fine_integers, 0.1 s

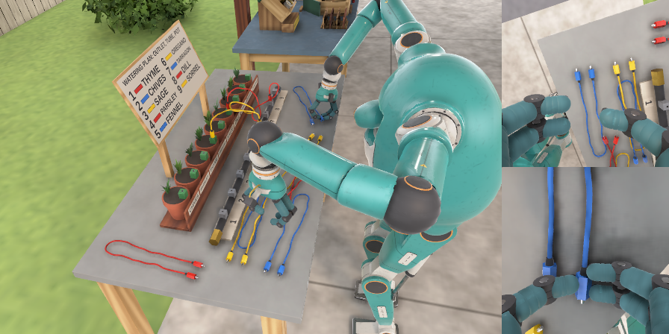R 331 -347 11, 15 9 -98, -86 -48 -18, 7, tips 0 -14 129, 12 9 130, -12 11 131. L 369 418 231, 2 1 -100, 94 -34 2, 26, tips 0 22 129, 12 -21 130, -12 -21 130. Base. Camera 190 1028 933, 25 -72 -65, -96 -25 -8
33112,-34668,1137,-25741,15035,-1288,733,0,-1450,12946,1151,937,12972,-1151,1051,13071,36896,41832,23105,25655,18027,393,2622,0,2183,12906,1152,-2150,13031,-1151,-2150,13030,0,0,0

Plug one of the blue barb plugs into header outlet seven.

34601,-34388,4107,-24771,14161,-2157,0,0,-710,12585,1151,455,12784,-1151,335,12758,36873,41833,23134,25654,18024,400,2625,0,2149,12872,1152,-2169,13032,-1151,-2169,13032,2,1,0
